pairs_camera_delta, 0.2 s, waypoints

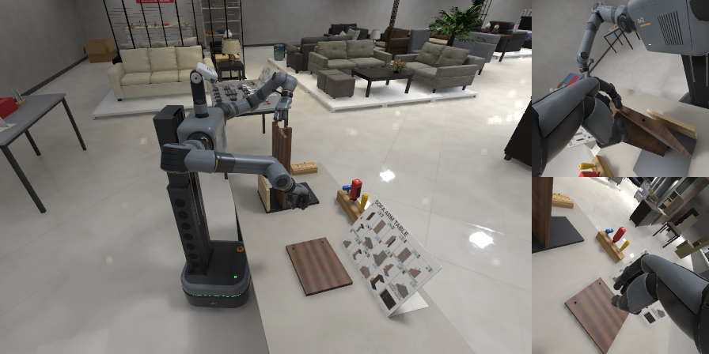R 126 118 1142, 2 83 55, 83 -32 45, 10, tips 17 33 123, 25 60 125, 6 60 125, -14 61 121. L 75 -298 1485, -2 88 48, 31 -45 84, 7, tips 17 -29 108, 25 -62 106, 6 -44 74, -13 -40 66. Base. Camera 1799, -1 -83 -56

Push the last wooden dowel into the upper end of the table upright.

R: position x=+0 y=-1 z=+1 rotation rx=-0.1 ry=+0.0 rz=+0.0 grip=-1 thumb thumb_x=+0 thumb_y=+0 thumb_z=+1 index index_x=+0 index_y=+0 index_z=+0 middle middle_x=+0 middle_y=+0 middle_z=+1 ring ring_x=+0 ring_y=+0 ring_z=+0 | L: position x=+1 y=+9 z=+8 rotation rx=+1.4 ry=+0.2 rz=+0.0 grip=-1 thumb thumb_x=+0 thumb_y=+0 thumb_z=+0 index index_x=+0 index_y=-2 index_z=+4 ring ring_x=+0 ring_y=+0 ring_z=+0 | base forward=+0 left=+0 turn_left=+0.0
